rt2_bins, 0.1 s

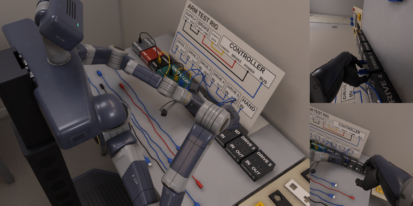R 385 -339 313, 0 34 -94, 100 1 0, 15, tips 15 26 124, 15 68 125, 7 43 74, -10 41 66, -22 39 60. L 555 -158 62, 74 -6 -67, -1 100 -10, 15, tips 15 -26 124, 15 -68 126, 6 -43 73, -10 -40 66, -21 -39 59. Base. Camera -115 -774 1117, 35 57 -74, 85 -53 0

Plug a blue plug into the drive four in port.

0 128 128 128 128 128 128 216 128 128 128 128 128 128 128 128 128 128 128 128 128 128 128 123 128 134 128 128 128 216 128 128 128 128 128 128 128 128 128 128 128 128 128 128 128 128 128 128
